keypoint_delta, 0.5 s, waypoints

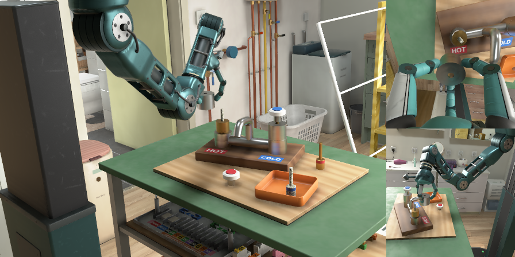R 14 409 1511, 0 100 0, 37 0 -93, 51, tips 0 -33 152, 29 17 153, -29 17 152. Base. Camera 631, -2 32 95, 100 6 0

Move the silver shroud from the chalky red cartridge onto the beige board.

R403618456510501487488501511t500511496i485492494m514492494 B500500500
